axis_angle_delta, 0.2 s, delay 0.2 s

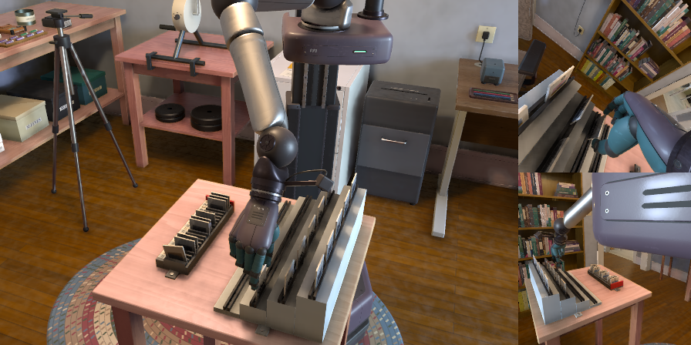R 710 -152 91, 0 0 -100, 94 -33 0, 34, tips 15 13 125, 15 80 125, 6 43 74, -10 40 66, -21 39 60. Base. Camera 1408 -150 720, -86 -1 -51, -2 100 2

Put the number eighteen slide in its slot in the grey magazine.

position: 0.1 0.0 -0.3; rotation: -0.57 -0.78 -0.26 0.1; gripper: 1.5; thumb: 0.1 0.6 0.0; index: 0.0 -0.7 0.0; middle: 0.0 0.0 0.0; ring: 0.0 0.0 -0.2; little: 0.1 0.0 -0.1
